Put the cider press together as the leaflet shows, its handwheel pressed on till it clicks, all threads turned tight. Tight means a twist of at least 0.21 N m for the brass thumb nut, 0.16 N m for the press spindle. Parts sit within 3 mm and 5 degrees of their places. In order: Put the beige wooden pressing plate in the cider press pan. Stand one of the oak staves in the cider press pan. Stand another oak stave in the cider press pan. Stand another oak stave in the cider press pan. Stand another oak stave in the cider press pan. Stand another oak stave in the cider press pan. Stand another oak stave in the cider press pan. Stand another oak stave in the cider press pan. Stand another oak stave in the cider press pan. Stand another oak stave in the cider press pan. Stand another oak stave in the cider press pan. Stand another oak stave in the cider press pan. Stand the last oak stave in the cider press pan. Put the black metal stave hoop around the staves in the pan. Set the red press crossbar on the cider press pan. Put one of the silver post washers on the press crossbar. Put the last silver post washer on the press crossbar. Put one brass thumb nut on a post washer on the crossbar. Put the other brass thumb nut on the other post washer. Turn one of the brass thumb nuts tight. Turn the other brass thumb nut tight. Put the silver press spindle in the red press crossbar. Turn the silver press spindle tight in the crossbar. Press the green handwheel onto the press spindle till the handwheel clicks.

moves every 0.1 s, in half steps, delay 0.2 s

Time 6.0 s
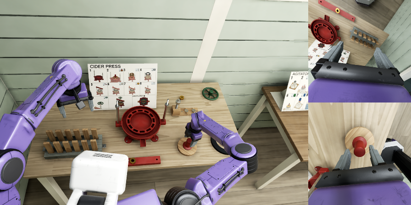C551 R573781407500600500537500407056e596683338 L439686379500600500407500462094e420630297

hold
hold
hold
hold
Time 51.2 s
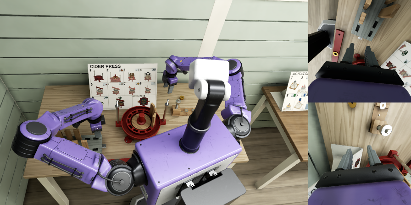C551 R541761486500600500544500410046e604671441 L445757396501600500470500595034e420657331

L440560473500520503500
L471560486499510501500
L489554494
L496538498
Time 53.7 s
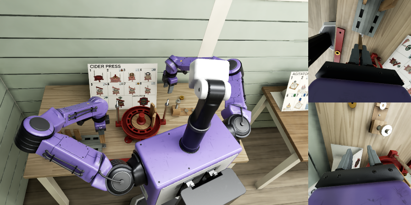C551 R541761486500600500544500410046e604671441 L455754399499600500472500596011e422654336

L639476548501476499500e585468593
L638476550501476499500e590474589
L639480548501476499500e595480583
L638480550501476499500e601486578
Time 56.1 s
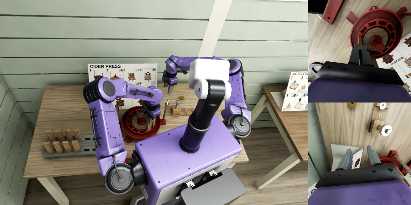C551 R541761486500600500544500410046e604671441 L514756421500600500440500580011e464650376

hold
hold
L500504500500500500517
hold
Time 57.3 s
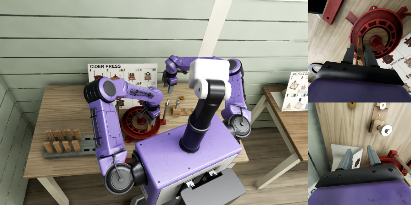C551 R541761486500600500544500410046e604671441 L514755421500600500440500580034e464649376

L389486441500518500500e405484432
L374506442499520501500e401498431
L366516449497522500500
L362520461499522501500
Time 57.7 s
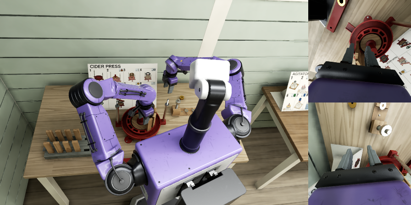C551 R541761486500600500544500410046e604671441 L503748415500600501445499584034e453645367

L358522470499522501500
L358522478499520501500e417534424
L355522484499520501500e423540424
L355522489499520501500e430546426
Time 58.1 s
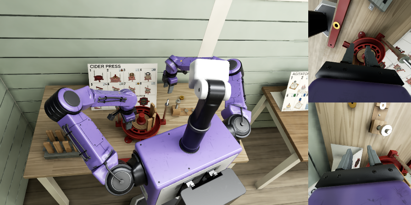C551 R541761486500600500544500410046e604671441 L482750408500600501456500590034e437646355

L354522495499522501500
L356522497499522501500
L356522499500522500500
L356524499501520501500
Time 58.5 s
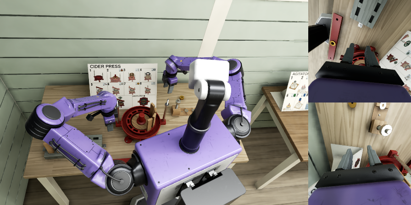C551 R541761486500600500544500410046e604672441 L459753406501600500466500594034e426653343

L356526499501520501500e468546456
L358530500500520503500e473548468
L368536501499520501500
L400546500500516503500
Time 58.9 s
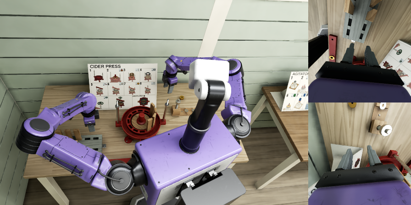C551 R541761486500600500544500410046e604671441 L436757406501600500477500597034e419660334

L435556500501510501500
L467558500501506501500
L487554501
L497538503
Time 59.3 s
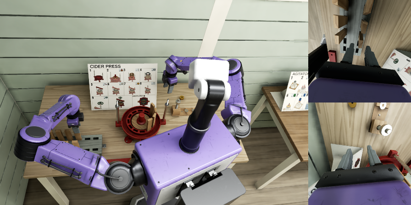C551 R541761486500600500544500410046e604671441 L418764405500600500487500599034e417667333

hold
hold
hold
hold
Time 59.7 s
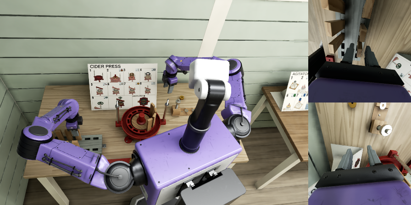C551 R541761486500600500544500410046e604671441 L417771406500600500488500599034e417670335

L501498499500500500466
hold
hold
L500500500
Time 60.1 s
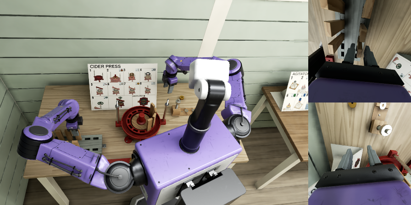C551 R541761486500600500544500410046e604671441 L417771406500600500488500599013e417670335

L500486500
L500460500
L508430509500502500500e501476483
L523408525500506500500
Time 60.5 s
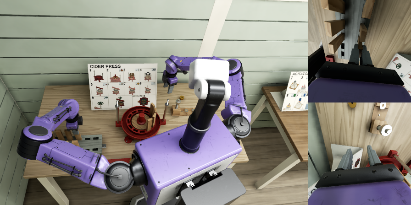C551 R541761486500600500544500410046e604671441 L417770406500600500488500599011e417670335

L543406550500512500500
L565420576500516500500
L582440596500518500500
L592458609500518500500e547486598
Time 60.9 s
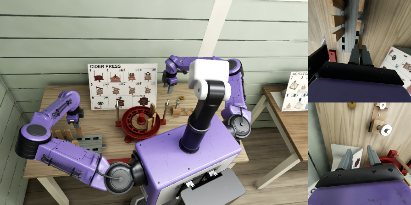C551 R541760486500600500544500410046e604671441 L420757410500600501492499600011e417665334

L599470610500518500500e554496603
L602474608500518500500e561502602
L607478602500520500500e567504596
L615478596501520499500e570506591
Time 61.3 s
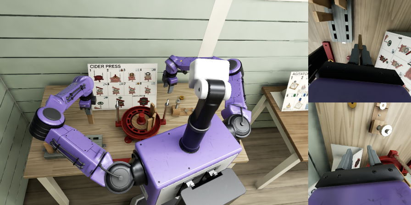C551 R541761486500600500544500410046e604671441 L435750427500600499501501600011e424662348

L622478586503520500500e572504581
L630480574503518500500e573504574
L635480561503518500500e575500564
L639478548501518499500e575500558
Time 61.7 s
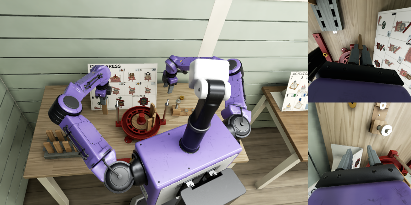C551 R541761486500600500544500410046e604671441 L453746442500600500512500599011e435662363

L644478536501520499500e576496550
L646480523500520500500e575496543
L649484515500518500500e576496539
L648488511500518500500e578502537
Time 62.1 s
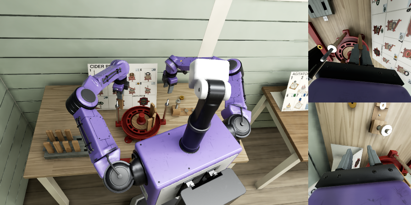C551 R541761486500600500544500410046e604671441 L475743450500600500523500597011e447662373

L645500508500518500500
L638520506500518500500
L613538505501516499500
L573552503501512499500
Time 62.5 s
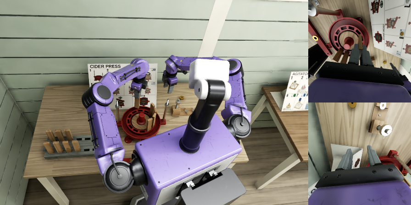C551 R541761486500600500544500410046e604671441 L498742452499600500532501595011e460663380

L535548503
L511532500
hold
hold
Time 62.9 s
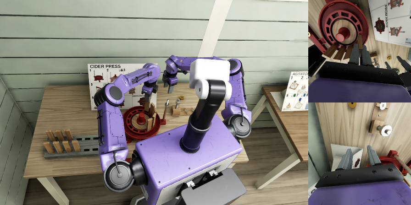C551 R542761486500600500544500410046e604671441 L510749453500600500538500592011e469667384

hold
hold
L499516499
L499532499
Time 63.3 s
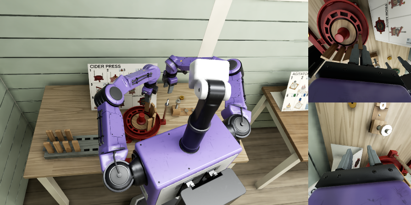C551 R541761486500600500544500410046e604671441 L510750453500600500539500592011e470668384

L499546499
L500546500
L500534500
hold
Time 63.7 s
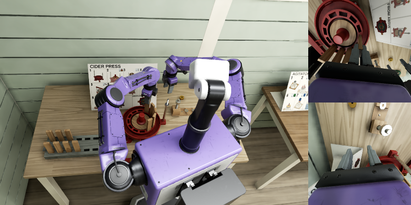C551 R541761486500600500544500410046e604671441 L510755453500600500538500592011e470670385

hold
hold
hold
hold
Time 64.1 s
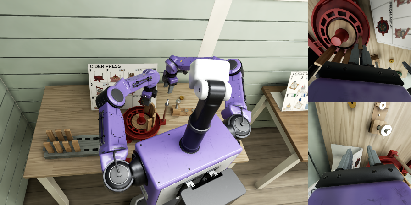C551 R541760486500600500544500410046e604671441 L510758453500600500538500592011e470672385

L500504500500500500517
hold
hold
hold
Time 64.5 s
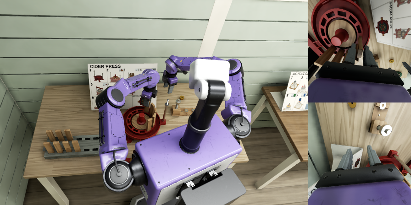C551 R541761486500600500544500410046e604671441 L510758453500600500538500592028e470672385

L499484499
L499460499
L495430494500500500506e485462489
L485406487e471446480
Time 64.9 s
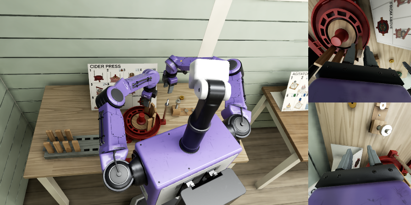C551 R541761486500600500544500410046e604671441 L510757453500600500538500592028e470672385

L466402466e448434467
L442418439
L421446417
L408474403
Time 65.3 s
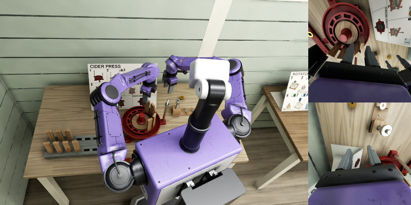C551 R541761486500600500544500410046e604671441 L507744450500600501539499592034e466664383

L403496397497496500500e397460423
L401512395497490500500
L398520398497482500500
L395524401497478500500
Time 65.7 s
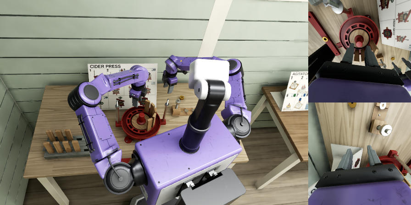C551 R541761486500600500544500410046e604671441 L493739435500600501538499593034e451654372

L394526405497476500500e420490410
L391526408497476500500e423500408
L386528412499478501500e425508403
L383528417499478501500e431516401
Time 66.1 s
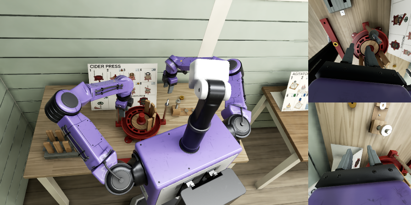C551 R541761486500600500544500410046e604671441 L477742420500600501527499596034e437651358

L380528423499478501500
L376526427499476501500
L373526432499476501500
L371528436497476500500
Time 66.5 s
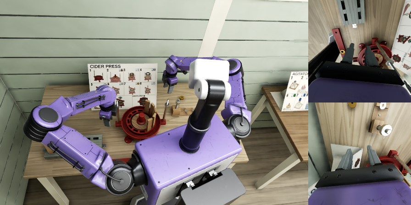C551 R541761486500600500544500410046e604671441 L459747407500600501515499599034e426652342

L372532438497476500500e463544406
L372536441499478501500
L378548444499478501500
L385562448499478501500
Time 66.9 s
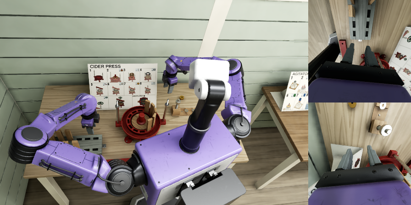C551 R541761486500600500544500410046e604671441 L439751397501600500502500600034e419657327

L407572458499480501500
L439578472499484501500
L468574486
L488566492e495524521
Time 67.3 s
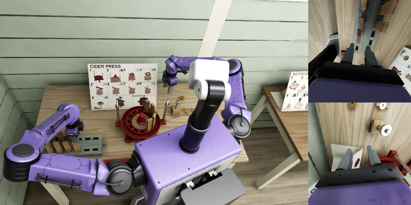C551 R541760486500600500544500410046e604671441 L422760389500600500490500600034e415665316

L497550497
hold
hold
hold
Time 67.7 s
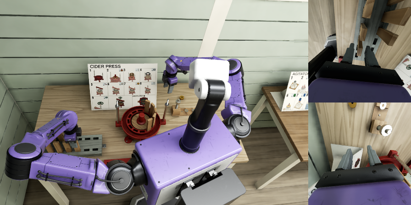C551 R541761486500600500544500410046e604671441 L419770388500600499487501599034e414669318

L500500500
hold
L500500500500500500466
hold
hold
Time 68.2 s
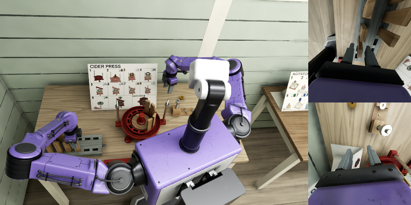C551 R541761486500600500544500410046e604671441 L419771388500600500488500599034e414669319

hold
L500496500
L500474500
L501446504
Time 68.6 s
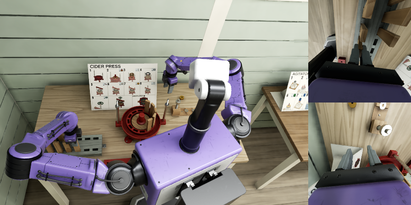C551 R541761486500600500544500410046e604671441 L419771388500600500488500599011e414669319

L510416520
L522404542
L539412575e518452552
L554430600500500500500e524456589
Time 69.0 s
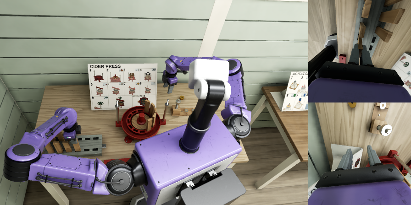C551 R541760486500600500544500410046e604671441 L420763389500600500487500599011e415667317

L564450620e532464615
L571464628
L577472628
L581476627
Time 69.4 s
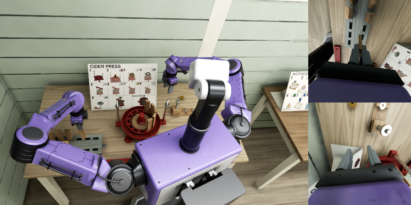C551 R541761486500600500544500410046e604671441 L427751405500600499487501599011e418660328

L590478621
L597480615e565502606
L607480605e568506598
L615480596e571508589
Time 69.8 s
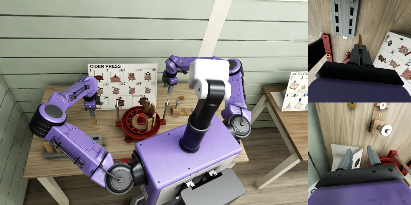C551 R541761486500600500544500410046e604671441 L440748425500600499487501599011e426657348

L624478582e577502581
L631478572e580500573
L636480560e582500566
L639480551e584500559
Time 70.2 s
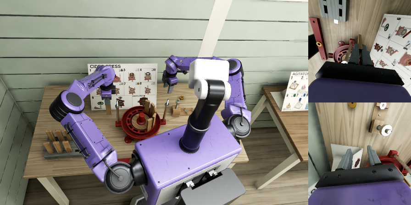C551 R541761486500600500544500410046e604671441 L458744440500600499487501599011e438657363

L644486544e587504556
L643494540e590510553
L637512537e590522551
L625530532e586534546
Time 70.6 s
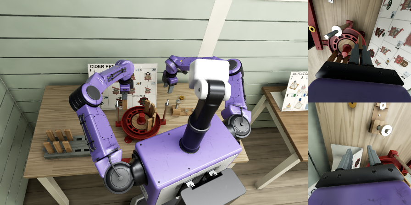C551 R541761486500600500544500410046e604671441 L480742448500600500487500599011e451657374

L590546524
L553552514
L522540507
hold
